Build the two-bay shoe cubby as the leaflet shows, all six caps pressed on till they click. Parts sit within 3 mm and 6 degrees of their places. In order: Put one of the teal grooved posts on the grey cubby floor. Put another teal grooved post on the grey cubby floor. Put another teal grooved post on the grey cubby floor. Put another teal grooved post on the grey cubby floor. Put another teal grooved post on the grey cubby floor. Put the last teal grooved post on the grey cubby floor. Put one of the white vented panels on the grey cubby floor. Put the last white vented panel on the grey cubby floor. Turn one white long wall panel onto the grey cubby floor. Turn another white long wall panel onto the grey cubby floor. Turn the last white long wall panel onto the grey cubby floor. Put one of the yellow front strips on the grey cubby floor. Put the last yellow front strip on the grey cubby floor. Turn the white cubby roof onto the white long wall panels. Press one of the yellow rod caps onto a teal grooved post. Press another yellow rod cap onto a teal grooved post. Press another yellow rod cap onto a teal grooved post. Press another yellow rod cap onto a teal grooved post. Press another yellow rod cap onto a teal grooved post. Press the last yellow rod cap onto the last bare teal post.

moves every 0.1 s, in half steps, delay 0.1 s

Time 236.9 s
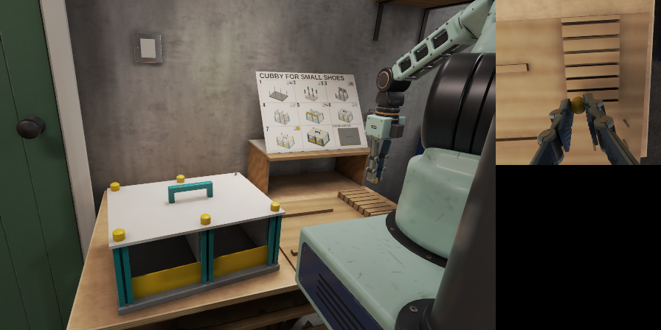C519 R593573464501600501586499550018e611462389

R395474482e460466504
R392476482e457470507
R394478480e455474508
R394480480e455478508
R395482482e454482509
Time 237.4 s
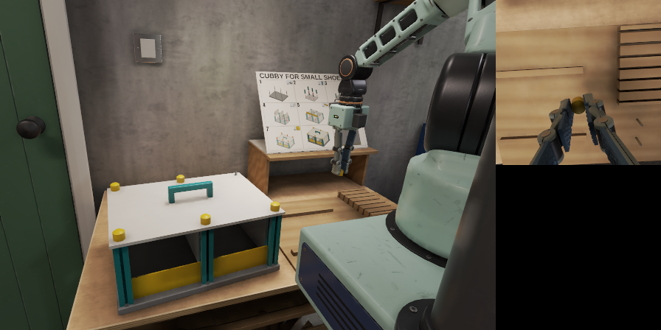C519 R564567459501600500586499550018e599454391

R392484482e450484512
R392484482e449486513
R392484482e449490513
R394486480e447494514
R391488480e446496516
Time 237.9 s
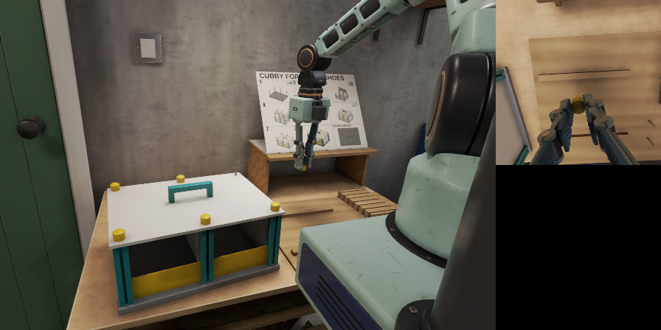C519 R538563455500600500586499550018e584450394

R391488480e443500515
R395490482e443504515
R395490482e440506515
R395492482e440508515
R398494482e440510512
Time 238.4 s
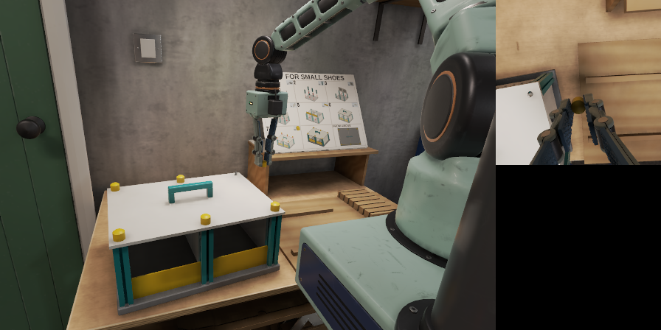C519 R506560449500600500586500550018e568452399

R419494486501500502500e451510509
R443496490
R472498494
hold
hold
